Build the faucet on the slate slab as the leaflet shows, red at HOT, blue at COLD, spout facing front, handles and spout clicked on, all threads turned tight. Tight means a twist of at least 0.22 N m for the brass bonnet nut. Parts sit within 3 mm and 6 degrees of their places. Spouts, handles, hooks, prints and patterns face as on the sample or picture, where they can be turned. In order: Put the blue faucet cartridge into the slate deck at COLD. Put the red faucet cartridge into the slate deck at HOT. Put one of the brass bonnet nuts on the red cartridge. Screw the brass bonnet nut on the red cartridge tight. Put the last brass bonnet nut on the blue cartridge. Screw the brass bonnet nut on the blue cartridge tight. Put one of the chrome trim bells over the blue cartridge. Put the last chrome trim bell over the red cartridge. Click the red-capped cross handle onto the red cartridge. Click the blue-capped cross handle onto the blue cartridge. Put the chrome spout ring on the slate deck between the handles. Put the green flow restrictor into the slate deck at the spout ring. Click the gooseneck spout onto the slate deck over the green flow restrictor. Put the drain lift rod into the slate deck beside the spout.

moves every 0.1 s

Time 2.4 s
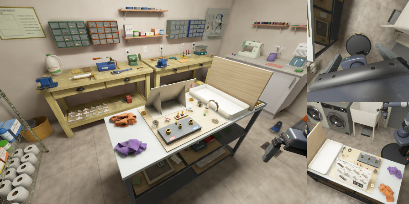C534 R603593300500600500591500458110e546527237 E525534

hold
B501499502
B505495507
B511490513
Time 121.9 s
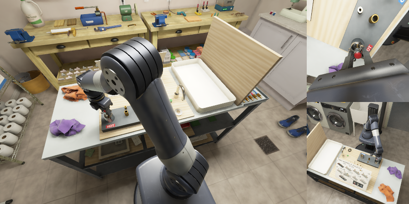C551 R433640343502600501588499452030e488534300 E483552

R501501500
hold
hold
hold
R501504500
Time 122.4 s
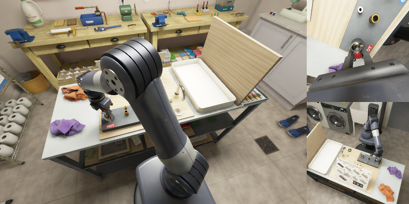C551 R433640343502600501587499452030e488534300 E483552

R501509499
R501512499
R502511500
R502512500
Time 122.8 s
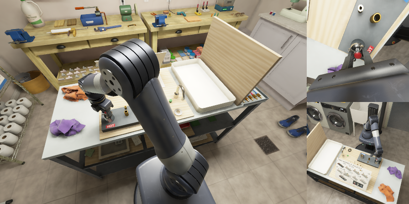C551 R433644344501600501588499452030e486536301 E483552

R502516500
R501516500
hold
hold
R501509500
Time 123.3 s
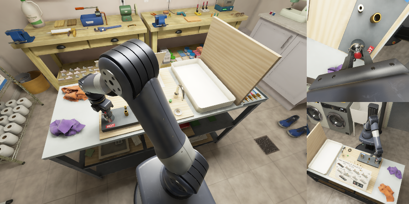C551 R432644344501600501588499452029e486536302 E483552

R501503500
R501500500
R502498500
R501497500
hold
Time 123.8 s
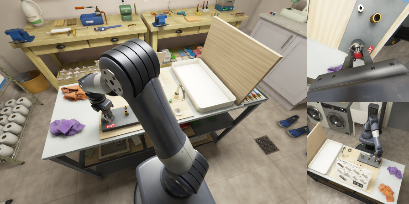C551 R433643343502600501587499452029e487535301 E483552

hold
R501499500
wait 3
R501499500500500500523
hold
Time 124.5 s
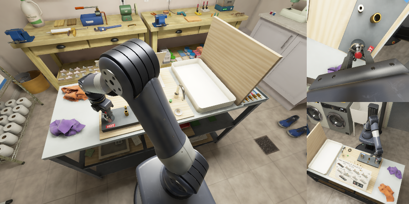C551 R433643343502600501587499452038e487535301 E483552

hold
hold
hold
hold
R502496499
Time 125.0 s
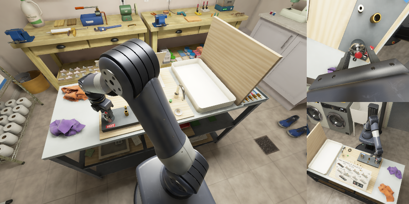C551 R433643343502600501587499452052e487535301 E483552

R502486499
R505476503500498500506
R513469510500493500500
R525471519500487500500
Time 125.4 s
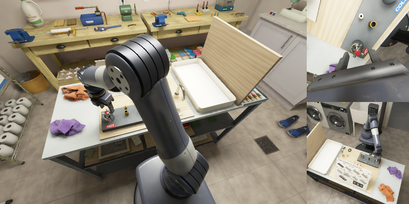C551 R435635345502600501590499456058e491533299 E483552

R539482529499481500500
R547493535499477500500
R549498538499475500500
R550499538500474500500
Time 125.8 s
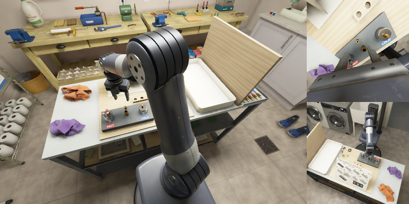C551 R453630360501600500599499487058e500530302 E483552

R549500538500474501500
R549500538500473501500
R550500539500473500500
R550501538500474500500
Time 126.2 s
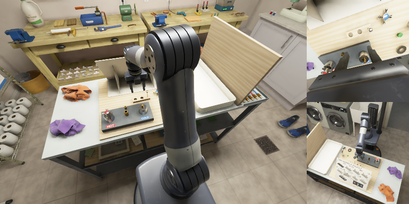C551 R477630379500600500595500530058e507532309 E483552

R548506537500475500500
R545513535500476500500
R540523531500478500500
R534531526501482500500
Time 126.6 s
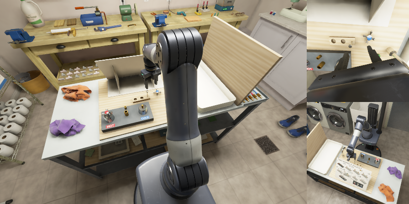C551 R494636392500600499582501557058e513537320 E483552

R527537521501485500500
R520535516501489500500
R513528510500493500500
R508518505500496500500
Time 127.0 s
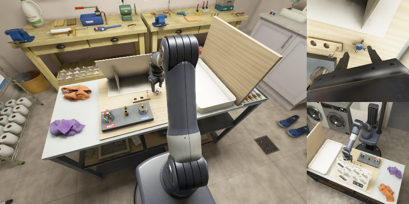C551 R503651400500600499570501571058e515544331 E483552

R504508502
hold
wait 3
R500499499
hold
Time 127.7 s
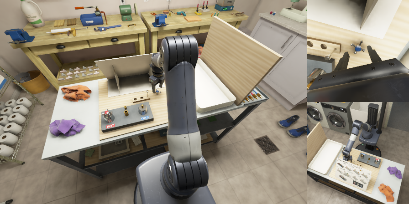C551 R504652400500600500570500572058e516546332 E483552

R499499498
hold
hold
hold
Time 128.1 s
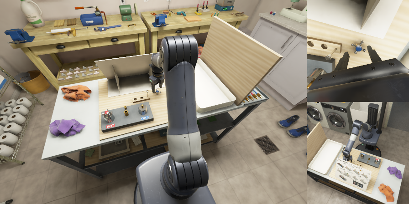C551 R503652400500600500570500572058e515545332 E483552

R501506501
R502514502
R502518502
R501518500501501500500
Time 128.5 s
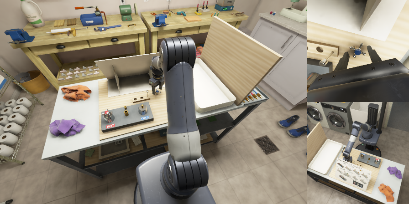C551 R504658401500600500570500572058e515548334 E483552

R500514499
R500510499500500500463
R501505499
hold
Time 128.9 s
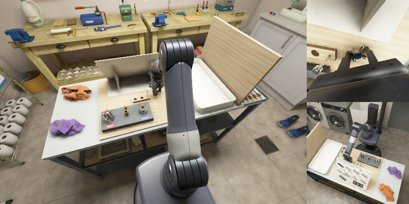C551 R504663401500600500570500571041e515550336 E483552

hold
R500499499
hold
R500498499
R499491498
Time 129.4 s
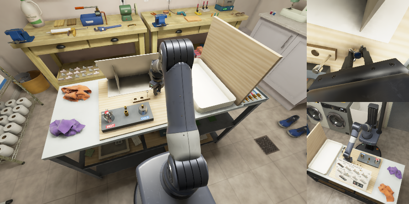C551 R504662401500600500570500571030e515550336 E483552

R498481496
R496468491500498500500
R493457486500497500500
R489453480500496500500
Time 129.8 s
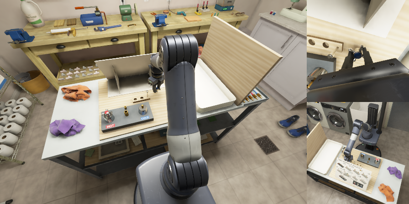C551 R502650397500600500568500573030e515543329 E483552

R485455473500495500500
R479465464500494500500
R474476455500492500500
R472488451500491500500
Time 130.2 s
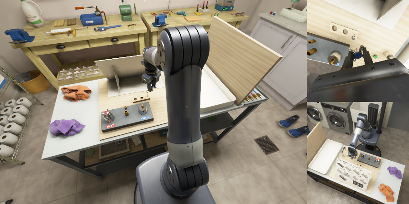C551 R494636385500600501563499578030e513532313 E483552

R472495451500491500500
R474500455499492500500
R477502460499493501500
R484504471500494501500
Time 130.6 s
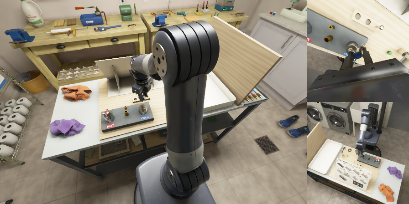C551 R482634363500600501551499586030e512527301 E483552

R490504481500496500500
R496503491
hold
hold
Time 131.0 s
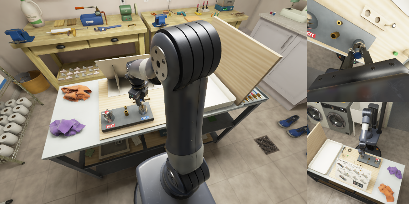C551 R479636358500600501548499588030e511526298 E483552

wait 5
R501500500
hold
hold
hold
R502499499
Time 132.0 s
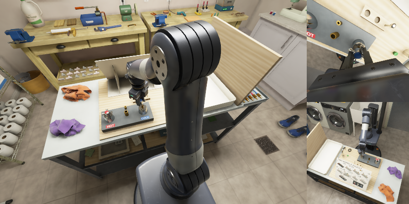C551 R479636358500600501548499588030e511526299 E483552

R503501498
R504502498
R505502497
R505502497
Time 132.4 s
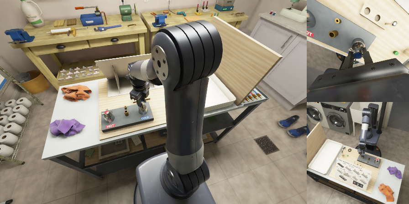C551 R481637357500600500548500588030e511526298 E483552

R504502498
R503503499
R502504500
R501505500
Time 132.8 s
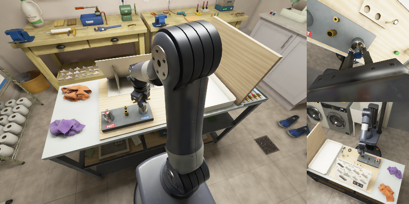C551 R481639357500600501548499588030e511526299 E483552

R500505499
R500503499
hold
R501500500
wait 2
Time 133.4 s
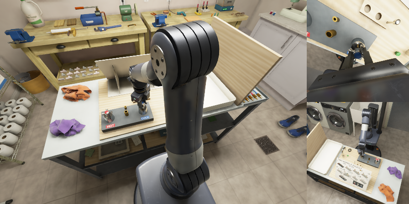C551 R481640357500600501548499588030e511527300 E483552

R501504499
R501510499
R501512500
R500511500
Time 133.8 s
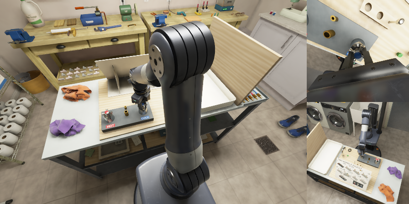C551 R481643357500600500548500588030e510528302 E483552

R501512500
R501516500
R501516500499500499500
hold
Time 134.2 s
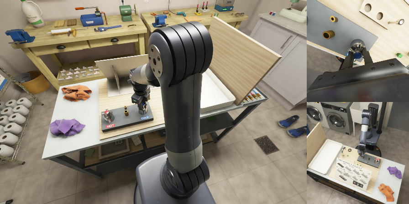C551 R481644358500600501548499588030e509528303 E483552

hold
hold
R501509499
R501503499
R501499499
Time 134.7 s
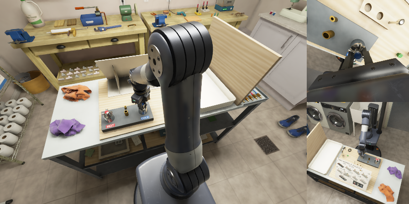C551 R481644358500600501548499588030e509528303 E483552

R501497499
hold
hold
R501499499500500500500
hold
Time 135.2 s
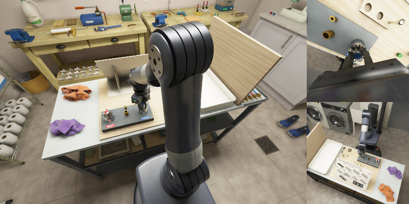C551 R481644357500600501548499588030e510528302 E483552

hold
hold
R501499499500500500523
hold
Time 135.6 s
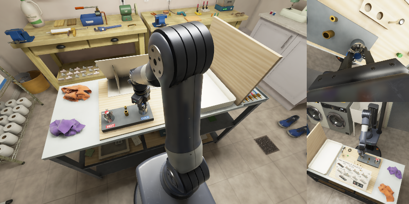C551 R481644357500600501548499588039e510528302 E483552

hold
hold
hold
hold
R501496500
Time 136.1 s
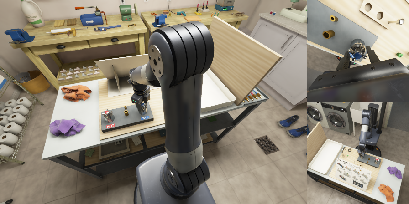C551 R481644357501600501548499588053e510528302 E483552

R500487500499500500500
R504477499499498500516
R514470500500493500500
R527472500500486500500
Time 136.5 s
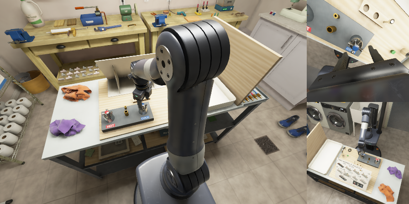C551 R485634358501600500542499591069e513525297 E483552

R544482501500476500500
R555493502499470500500
R560499502499467500500
R558506502500468500500
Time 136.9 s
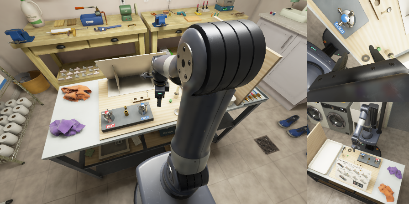C551 R505630358500600500504500600069e521523291 E483552

R554515501500470500500
R549523502500473500500
R542531502500477500500
R535537501500480500500
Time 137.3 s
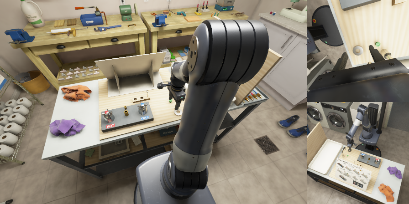C551 R528642360499600500462500592069e526524297 E483552

R528540501501484500500
R521536501501488499500
R514527500500492499500
R509517500500495500500
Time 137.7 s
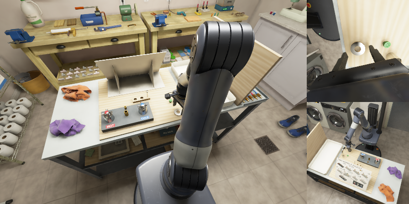C551 R536654360500600500448500585069e530529308 E483552

R504508500
hold
hold
hold
hold
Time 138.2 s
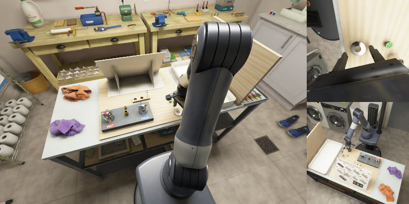C551 R537657360500600500446500584069e531530310 E483552

R500507499
R500514499
R500515500
R500511500500500499479
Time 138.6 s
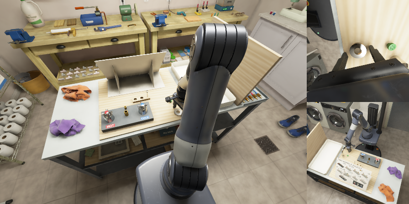C551 R537660360500600500446500584069e531532314 E483552

R500506499
hold
hold
R500498500
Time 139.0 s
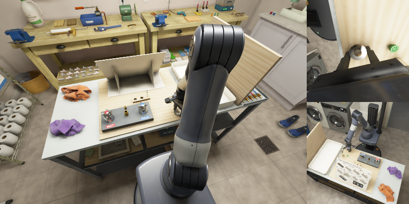C551 R537663360501600500446500584051e531533315 E483552

R498490500500501500500
R496479499500503500496
R490465498501505500500
R483455498501508500500
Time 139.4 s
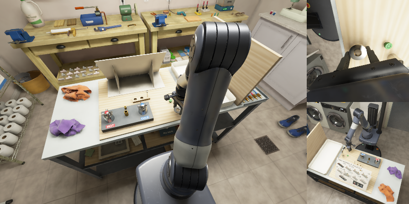C551 R535657360501600500449500586050e529529308 E483552

R472452497500513500500
R462457495499518501500
R451469494500523501500
R443481493500527501500
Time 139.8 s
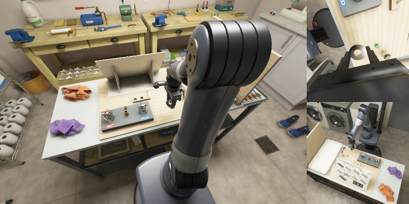C551 R522637358500600501469500595050e524523293 E483552

R439492493500529501500
R438498493500530501500
R438501493500530501500
R438502493500529501500
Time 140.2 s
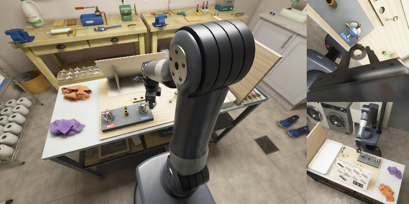C551 R492634354500600501518499598050e517524292 E483552

R438503494500529501500
R441506494500528501500
R446513494500526501500
R453519495500522501500
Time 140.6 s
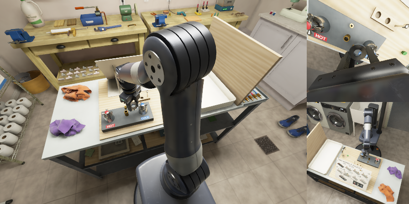C551 R467637351500600501555499583050e506527297 E483552

R468520496500515501500
R483518498500509501500
R494511499
hold
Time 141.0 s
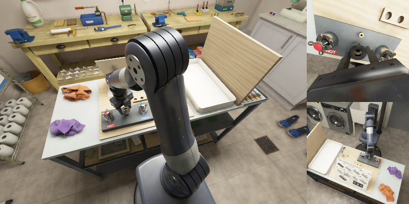C551 R457644350500600501568499574050e499530301 E483552

hold
R501499500
hold
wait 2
R501504500499500500500
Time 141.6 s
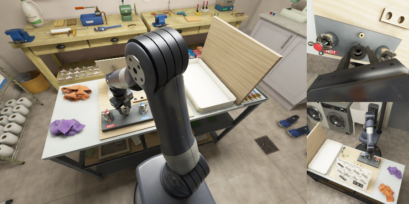C551 R457644350499600501568500574050e499530301 E483552

R501509500
R501514500
R501515500500500501500
R501515500
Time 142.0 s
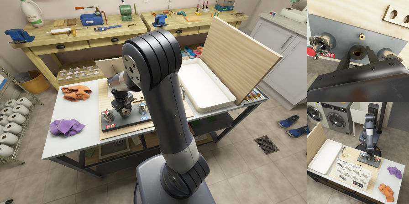C551 R457650350499600500568501574050e497532304 E483552

R501514500
R501512499
R501508499
R501503500
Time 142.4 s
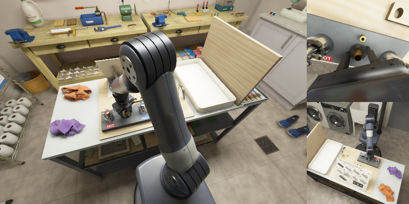C551 R457655350499600500568501574050e495534307 E483552

R501501500
hold
hold
R501499500
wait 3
R501500500500500500515
hold
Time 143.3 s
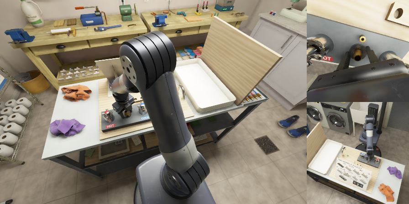C551 R457655351499600500568501574050e495534307 E483552

hold
R501499499
R501496499
R502490501500502500500
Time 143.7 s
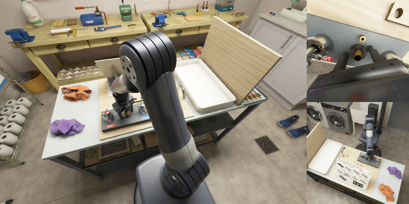C551 R457654350499600500568501574065e495534307 E483552

R504480505499505498473
R508469511498511495500
R516463517499520493500
R528465522502530493500
